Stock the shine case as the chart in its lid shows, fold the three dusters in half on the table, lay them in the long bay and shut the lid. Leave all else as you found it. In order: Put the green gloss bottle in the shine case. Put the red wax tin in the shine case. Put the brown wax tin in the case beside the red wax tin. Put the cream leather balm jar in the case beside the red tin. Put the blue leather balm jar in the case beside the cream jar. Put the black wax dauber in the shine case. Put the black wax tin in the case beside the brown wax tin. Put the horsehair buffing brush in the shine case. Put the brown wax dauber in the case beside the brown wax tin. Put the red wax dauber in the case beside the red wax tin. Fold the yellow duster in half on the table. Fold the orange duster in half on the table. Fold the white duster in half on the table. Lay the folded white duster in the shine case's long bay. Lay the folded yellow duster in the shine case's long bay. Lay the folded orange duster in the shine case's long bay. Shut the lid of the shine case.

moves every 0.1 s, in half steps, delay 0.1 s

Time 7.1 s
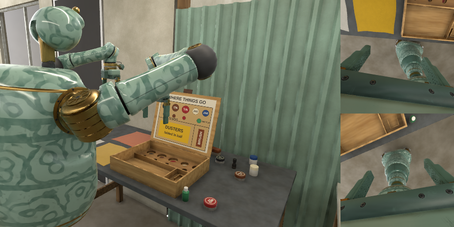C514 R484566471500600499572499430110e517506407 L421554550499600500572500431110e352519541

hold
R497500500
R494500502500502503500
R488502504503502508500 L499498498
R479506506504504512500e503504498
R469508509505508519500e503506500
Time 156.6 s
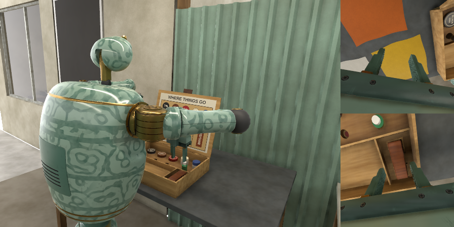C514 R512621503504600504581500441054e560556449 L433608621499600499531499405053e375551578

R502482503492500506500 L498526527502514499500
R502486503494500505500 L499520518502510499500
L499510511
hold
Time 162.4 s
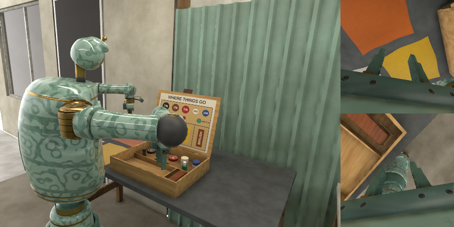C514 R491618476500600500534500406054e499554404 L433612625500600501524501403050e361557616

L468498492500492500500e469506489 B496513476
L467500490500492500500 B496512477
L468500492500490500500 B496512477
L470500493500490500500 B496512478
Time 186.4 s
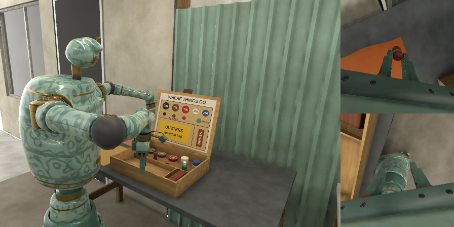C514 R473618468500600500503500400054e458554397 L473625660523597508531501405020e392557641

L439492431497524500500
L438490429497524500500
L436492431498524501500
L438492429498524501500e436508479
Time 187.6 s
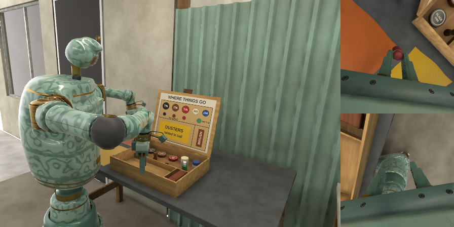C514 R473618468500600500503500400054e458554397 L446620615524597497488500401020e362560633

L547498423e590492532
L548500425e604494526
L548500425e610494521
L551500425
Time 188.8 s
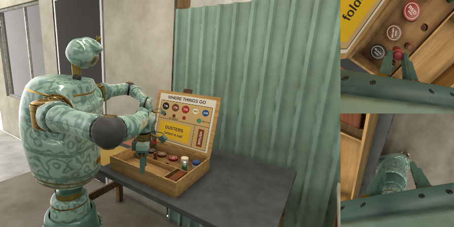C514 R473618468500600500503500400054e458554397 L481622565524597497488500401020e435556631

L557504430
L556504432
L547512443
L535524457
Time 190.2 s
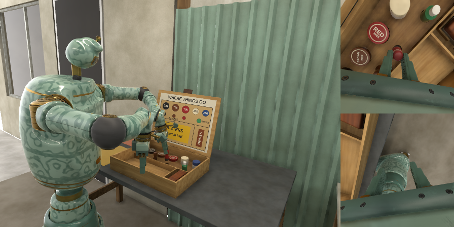C514 R473618468500600500503500400054e458554397 L497634547524597497488500401020e456561613

L499506498
L499514496
L499518496
L501516494
L500510497
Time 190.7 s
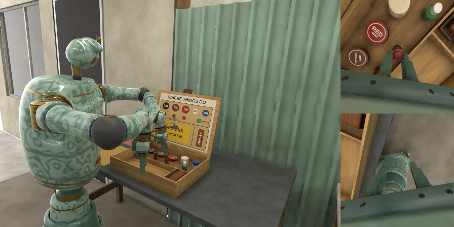C514 R473618468500600500503500400054e458554397 L497637546524597497488500401020e457562612

hold
hold
hold
hold
L499504498
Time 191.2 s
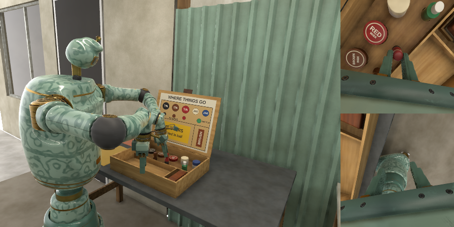C514 R473618468500600500503500400054e458554397 L497638546524597497488500401020e457563611

L499508498
L500508500
L498506501
L498506501
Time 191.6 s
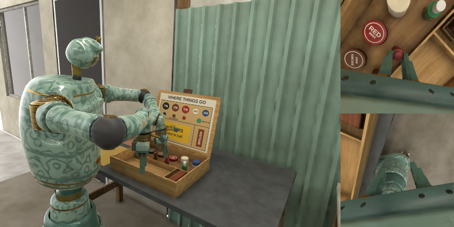C514 R473618468500600500503500400054e458554397 L497640545524597497488500401020e457564611

L500506500
L500506500
L499506498
L499506498
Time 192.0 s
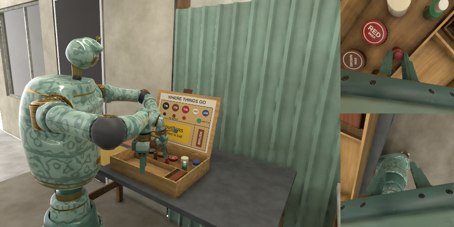C514 R473618468500600500503500400054e458554397 L497642545524597497488500401020e457565611

L500506500
L498508501
L498508501
L500506500
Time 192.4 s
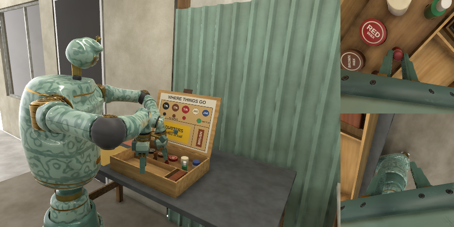C514 R473618468500600500503500400054e458554397 L497643545524597497488500401020e457566611

L500498500
hold
hold
hold
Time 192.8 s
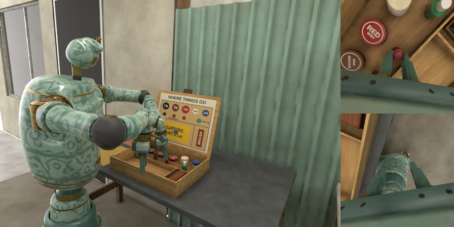C514 R473618468500600500503500400054e458554397 L497643545524597497488500401020e457566611

hold
hold
L499500498500500500512
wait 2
L498498501
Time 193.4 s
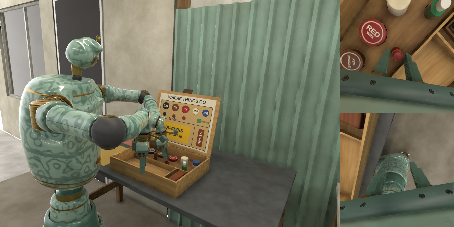C514 R473618468500600500503500400054e458554397 L497643545524597497488500401032e457566611

hold
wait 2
L500478500
L499454498498500501503
L499432496499498506500
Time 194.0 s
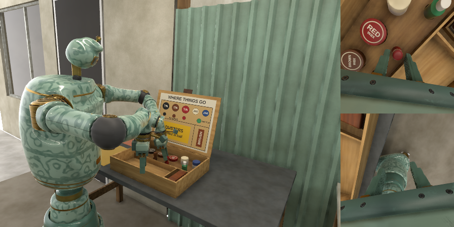C514 R473618468500600500503500400054e458554397 L497640545524597497488500401032e457564612

L500424490501496512504
L503428480502492522500
L504436472502488529500
L504448472502488529500
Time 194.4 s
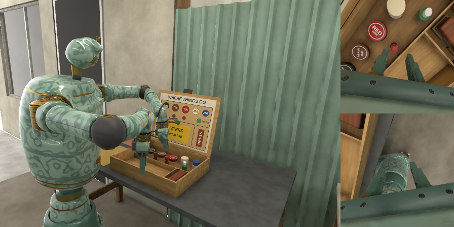C514 R473618468500600500503500400054e458554397 L497627543516599498491499400038e459556609

L501462479502492522500
L499478488501496512500
hold
hold
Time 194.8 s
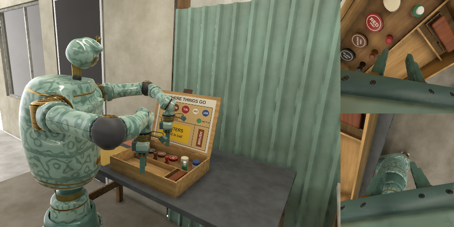C514 R473618468500600500503500400054e458554397 L498618539500600500498500400038e464550602

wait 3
L498500501
L498502501
hold
hold
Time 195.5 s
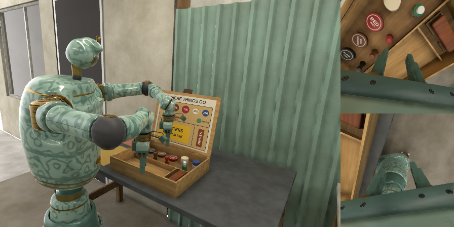C514 R473618468500600500503500400054e458554397 L498619539500600500498500400038e464550602

hold
B499500502
B498501509
B495503519
B492504530
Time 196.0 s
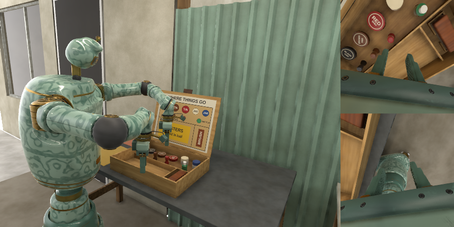C514 R473618470500600500504500400054e459554398 L497619541500600500499500400038e462550603

B490505539
B488505548
B486506556
B484507564
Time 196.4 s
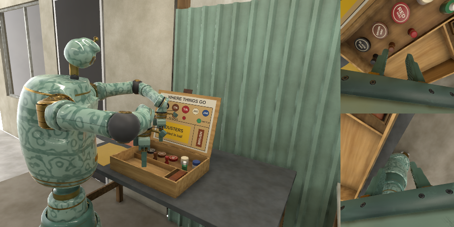C514 R472618484500600500517500401054e466554410 L486619558500600500512500401038e446550614

B482508570
B480509575
B480509578
B479509580
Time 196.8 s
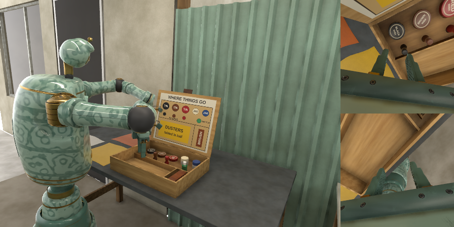C514 R465618508500600500537500407054e475554433 L464619583500600500533500406038e415550629

B479509582
B479509582
B479509579
B480509577
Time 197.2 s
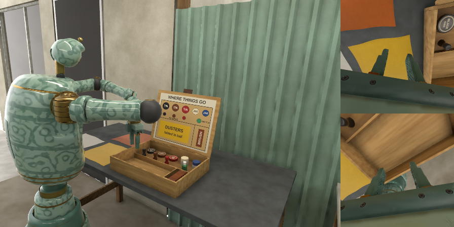C514 R451618535500600500561500421054e480554469 L429619607500600500557500418038e364550638

B482508572
B483508566
B484507559
B487506551
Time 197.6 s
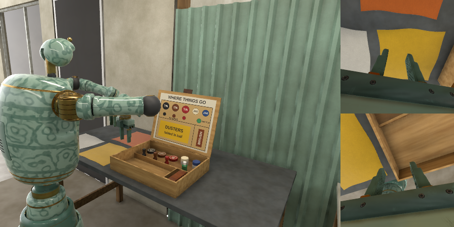C514 R435618552500600500575500434054e477554493 L400619619500600500572499431038e330550636

B489505544
B491504534
B494503523
B497502513
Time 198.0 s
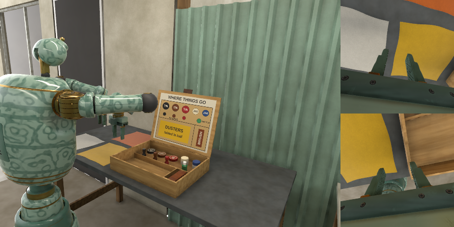C514 R426618560500600500582500443054e474554506 L383619622501600500579500439038e312550632

hold
hold
hold
hold
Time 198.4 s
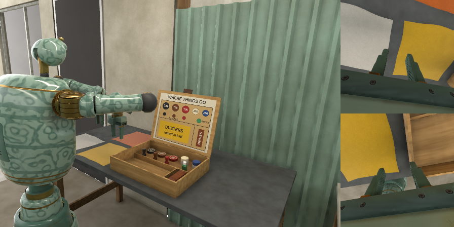C514 R425618560500600500582500443054e474554507 L382619622500600500580500439038e311550632

hold
hold
R501502502500496500500 L502502499500504500500
R502506506500490500500 L502506499500510500500
R504510512500484500500 L503510500500516500500
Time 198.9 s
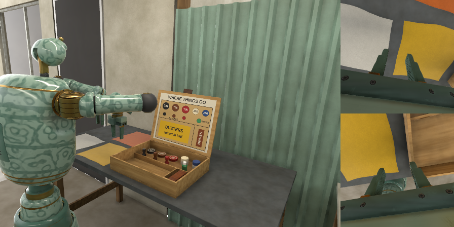C514 R425619561500600500584500445054e474554507 L383619622500600500578500438038e311550632

R505512514500480500500 L504514502500520500500
R508516517500476500500 L506516501500524500500
R509518518500472500497 L506518501500528500500
R510520520502468499500 L508522501500532500500
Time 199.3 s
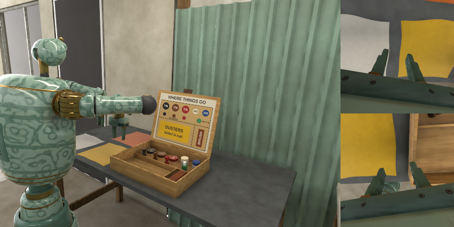C514 R427622565500600500592500462050e473559509 L384623622500600499565500424038e313554632

R510522523502466499500 L508524501502534499500
R511524524500464500500 L508524501502536499500
R511524524500464500500 L508524501500536500500
R511524524500464500500 L508524501500536500500
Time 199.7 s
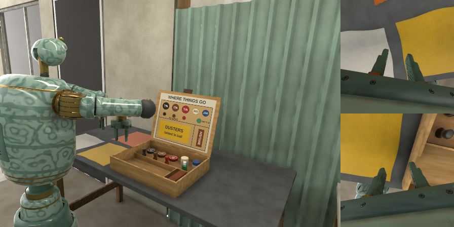C514 R429627569500600500599500484051e472562510 L386628623500600500546500411038e314558632

R511522524502464499497 L508524501500536500500
R511522524502464499500 L507524502500536500500
R510522523502464499496 L506524501501536502500
R511524524500466500500 L508524501502536499500
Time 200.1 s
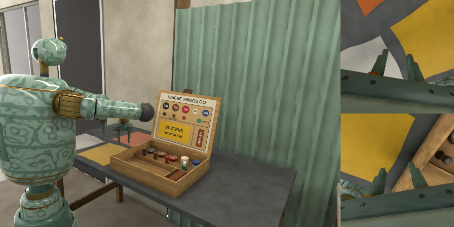C514 R432633575500600500599500515045e470569513 L387634623500600499517499401038e317564631

R511524524500466500500 L508522501502534499500
R508524524502464499500 L508524501500534500500
R510522523502464499500 L508524501500536500500
R511522524500464500500 L508524501500536500500
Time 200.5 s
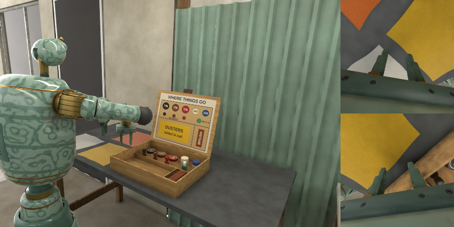C514 R434637580500600500593500537045e468572516 L389639624500600499494499400038e318567630

R511524524500464500497 L508522501502536499500
R511524524502466499500 L508524501502536499500
R510522523502466499500 L508524501500536500500
R510520523502468499500 L507522499500532500500
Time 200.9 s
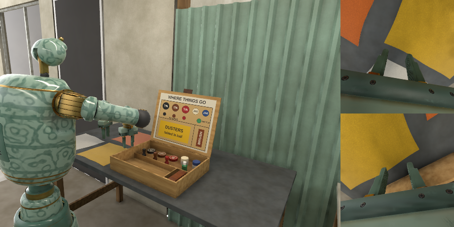C514 R436643585500600500580501560042e465577519 L391644624500600500467500406038e320572629

R509518521500470500500 L506520501502530499500
R508516517500474500500 L504518502503526500500
R507512515502478499497 L506514501500522500500
R506510511502482499497 L504510499500516500500
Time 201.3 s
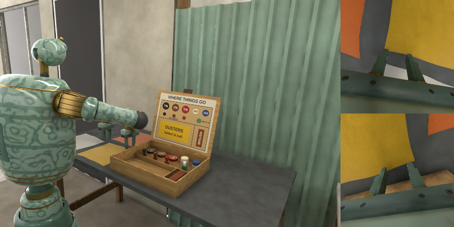C514 R438647590499600499565501576042e462580522 L393648624500600500448500415038e322576627

R503508508502488499500 L503508500500512500500
R501504504500494500500
hold
hold
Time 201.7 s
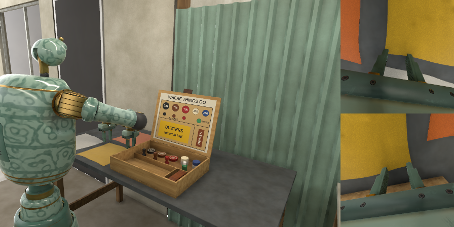C514 R439648591500600500559501581039e461581523 L393650624500600500442500419038e323577627

hold
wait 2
R503506500 L500506500
R504512502 L500512500
R504516502 L500516500
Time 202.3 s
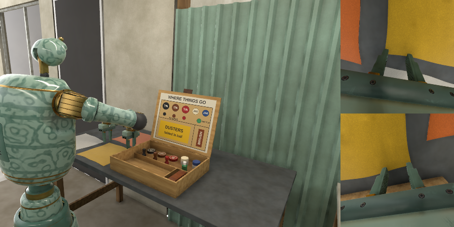C514 R439649592500600500559501580039e460582523 L393651624500600500442500419038e323577627

R504514502 L501514502
R503508500 L500508500
L500502500
hold
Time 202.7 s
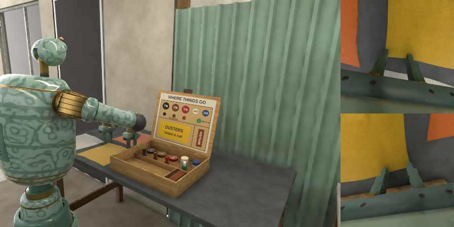C514 R440652592500600500559501580039e459583523 L393653625500600500442500419038e323579626

R499500498
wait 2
R500500500 L499500498
R500502500 L499502498
R500504500 L500506500
R499504498 L500506500
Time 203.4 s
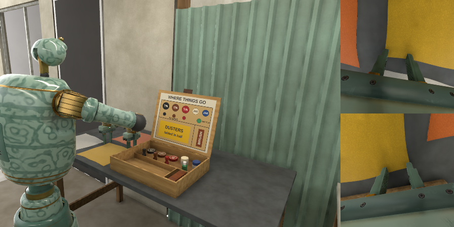C514 R440652592500600500559500580039e459583523 L393654625500600500442500419038e323579626

R499504498 L499506498
R500506500 L499504498
R500506500 L500504500
R499504498 L500506500
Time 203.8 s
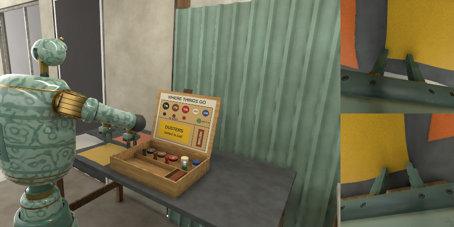C514 R440654592500600500559500580039e459584523 L393655625500600500442500419038e323580626

R499504498 L500506497
R499506498 L499506498
R499506498 L499506498500500500503
R500506500 L499506498500500500503
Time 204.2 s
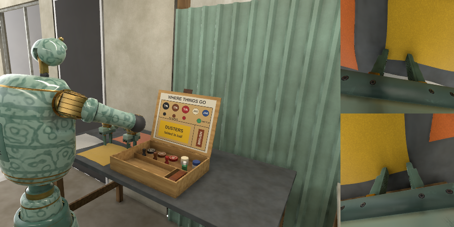C514 R440655592500600500559500580039e459585523 L393656625500600500442500419038e323581625

R500506500500500500497 L499506498500502500497
R499506498 L498506497
R498506497500500500495 L496506495500500500495
R496506495 L496506495
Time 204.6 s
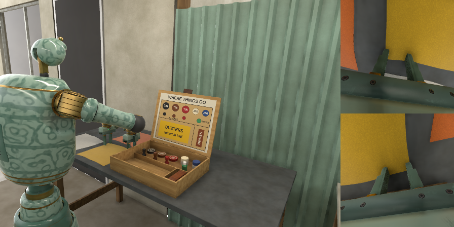C514 R440655592500600500559500580037e459585523 L393656625500600500441500419035e323581625

R496506495500500500495 L496506495500500500496
R495506494
R496506495500500500496 L496506495500500500496
R497504492 L495506494
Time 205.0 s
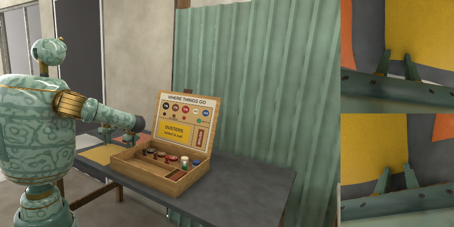C514 R439655591500600500559500581025e459585522 L393656624500600500441500419026e323581626

R498506494500500500496 L496506495500500500495
R495506494 L495506494
R496506495499500498495 L496504495500500500496
R497506492 L495506494
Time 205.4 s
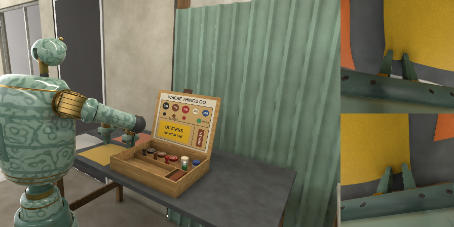C514 R439655591500600501559500581020e459585522 L392656623500600500441500419020e322581626

R498504494500500500496 L496506495500498500496
R497506492 L495506494
R498506494498500501497 L496506495500500500497
R497506492 L495506494
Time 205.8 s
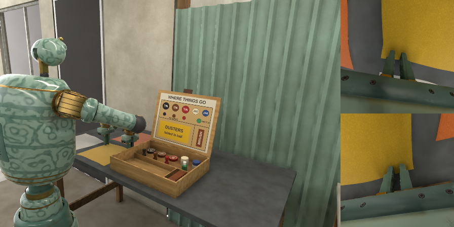C514 R438655590500600501559499581012e460585521 L392656622501600500442500419012e322581626

R496506495500500500497 L495506494498500501497
R497506492
R498506494 L496506495
R497506492 L495506494
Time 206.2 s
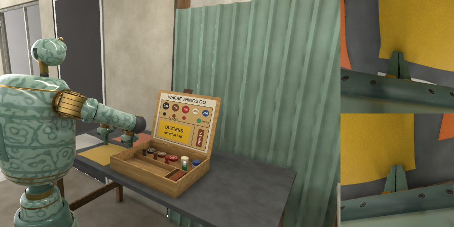C514 R438655589500600501559499581000e460585521 L391656622500600500442500419001e321581626

L495506494
hold
hold
hold
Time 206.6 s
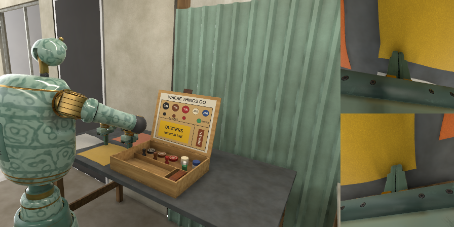C514 R438655589500600501559499581000e460585521 L391656621501600500442500419000e321581626

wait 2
R498496494 L495496494
R498486494498500501525 L495488494501500502525
R499484498 L497484500
R502488503500500500540 L498488504500500500529
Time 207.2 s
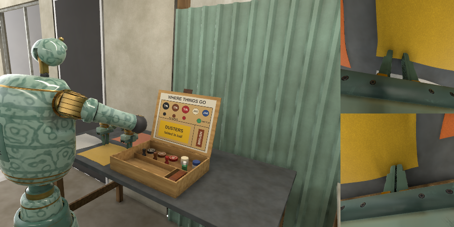C514 R437653588500600500559500581017e461585520 L391654621500600501442501419026e321580626

R504494505500500500525 L499494506
R504498505500500500531 L499498506500500500522
R504500502 L499500506
R502500503 L499500506
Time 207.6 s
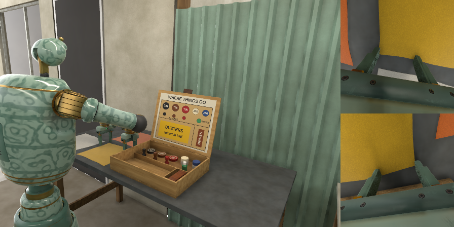C514 R438652589500600500559500581073e461584521 L391653622500600500442500419072e320579627

R501500502 L500502503
R500502500 L500504500
R499506498 L500504497
R499506498 L499504498
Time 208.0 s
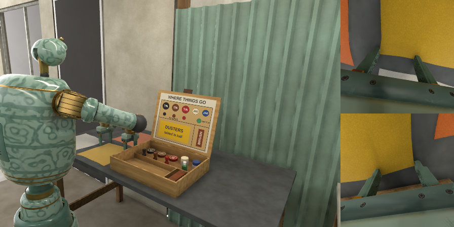C514 R439653589500600500559500581073e461584521 L391654622500600500442500419072e320580627

L500504500
hold
R500500500
hold
hold
